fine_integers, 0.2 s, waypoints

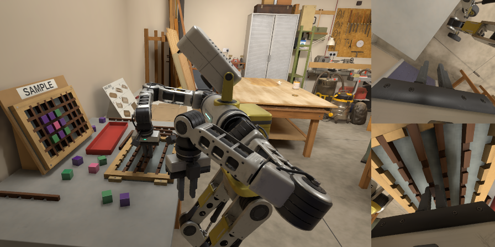R 352 -68 46, -9 -22 -97, 97 -24 -3, 11. L 249 329 131, 0 -1 -100, -98 -22 0, 23. Base. Camera 349 851 536, -16 -92 -35, -99 16 3
35182,-6832,4576,23615,18554,-3179,1101,24919,32941,13118,24503,-19562,25,2301,0,0,0

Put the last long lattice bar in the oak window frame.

34325,-6733,4571,23833,18976,-3856,0,24941,32942,13122,24504,-19566,24,2301,-2,-4,-3
